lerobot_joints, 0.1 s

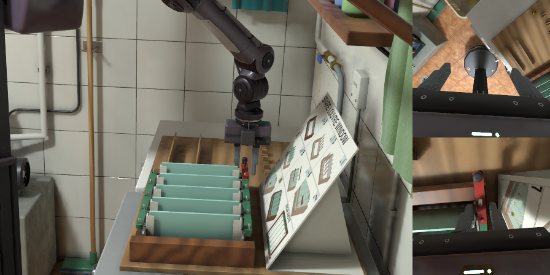R joints 42 86 -79 91 -53 -3 48, 332 -514 83, 0 1 -100, 71 -70 0, 30. L joints 135 12 -115 88 -78 44 161, 482 36 478, 0 0 -100, 0 -100 0, 110. Torso joints 915. Base. Camera -783 -1547 669, 65 69 -32, 73 -68 4
{"right_j1.pos": 41.9, "right_j2.pos": 86.4, "right_j3.pos": -78.7, "right_j4.pos": 91.4, "right_j5.pos": -52.9, "right_j6.pos": -3.1, "right_j7.pos": 48.2, "right_grip.pos": 27, "left_j1.pos": 135.2, "left_j2.pos": 11.8, "left_j3.pos": -115.1, "left_j4.pos": 88.4, "left_j5.pos": -78.0, "left_j6.pos": 44.2, "left_j7.pos": 161.3, "left_grip.pos": 100, "t1.pos": 915.1, "forward.pos": 0.0, "left.pos": 0.0, "turn_left.pos": 0.0}

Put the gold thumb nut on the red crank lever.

{"right_j1.pos": 42.4, "right_j2.pos": 87.6, "right_j3.pos": -78.0, "right_j4.pos": 92.7, "right_j5.pos": -54.1, "right_j6.pos": -3.0, "right_j7.pos": 48.5, "right_grip.pos": 27, "left_j1.pos": 135.2, "left_j2.pos": 11.8, "left_j3.pos": -115.1, "left_j4.pos": 88.5, "left_j5.pos": -78.0, "left_j6.pos": 44.2, "left_j7.pos": 161.4, "left_grip.pos": 100, "t1.pos": 915.2, "forward.pos": 0.1, "left.pos": 0.0, "turn_left.pos": 0.0}
